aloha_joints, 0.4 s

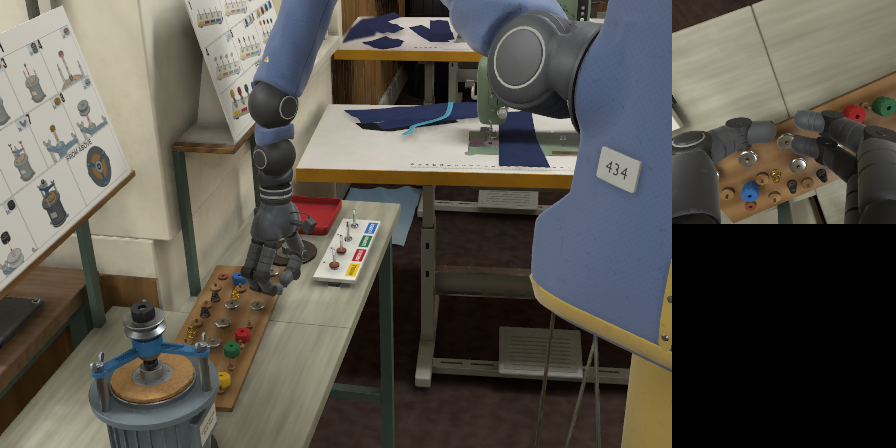R joints 22 120 -81 125 -24 0 81, 228 -722 68, 10 6 -99, 96 26 11, 16, tips 0 -20 159, 15 19 160, -15 19 160. Torso joints 745. Base. Camera 1063 538 936, -55 -71 -44, -78 63 -4
[0.386, 2.087, -1.420, 2.177, -0.413, -0.001, 1.408, 0.11, 0.000, -0.020, 0.159, 0.015, 0.019, 0.160, -0.015, 0.019, 0.160, 0.745, 0.000, 0.000, 0.000]

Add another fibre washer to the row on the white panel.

[0.374, 1.957, -1.194, 2.119, -0.595, -0.023, 1.453, 0.11, 0.000, -0.020, 0.159, 0.015, 0.019, 0.160, -0.015, 0.019, 0.160, 0.745, 0.000, 0.000, 0.000]
